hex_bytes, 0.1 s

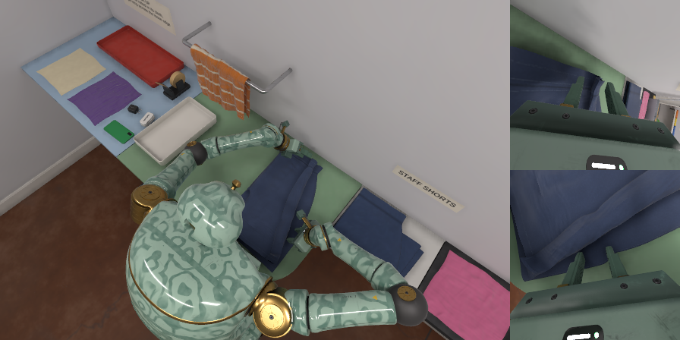R 142 1112 368, -37 88 30, 65 1 76, 40. L 205 1070 704, 77 64 0, 56 -67 -49, 40. Base. Camera 1129, 0 86 51, 100 1 0

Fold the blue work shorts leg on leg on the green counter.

800800800800800800A287EC7F8825800800800A3D800800800
